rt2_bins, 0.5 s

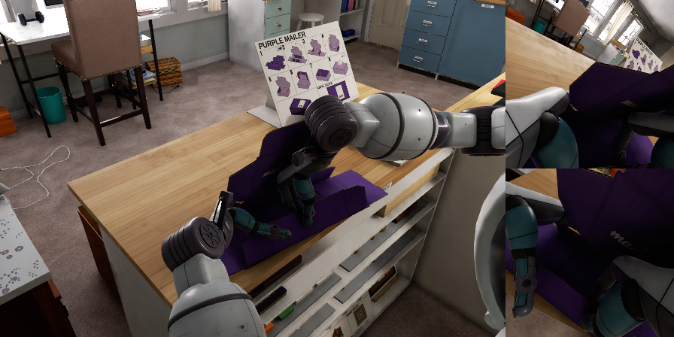R 520 -55 45, -37 2 -93, 93 -5 -37, 0, tips 22 48 153, 30 66 154, 6 65 154. L 576 14 55, -29 -86 -42, -95 22 21, 119, tips 21 36 139, 30 -151 139, 5 -151 140. Base. Camera 99 492 652, 61 -56 -57, -68 -74 0

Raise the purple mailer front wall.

0 117 130 134 125 92 127 255 128 128 128 128 128 128 128 128 128 127 130 126 124 112 130 0 128 129 128 128 132 132 130 131 132 128 128 128
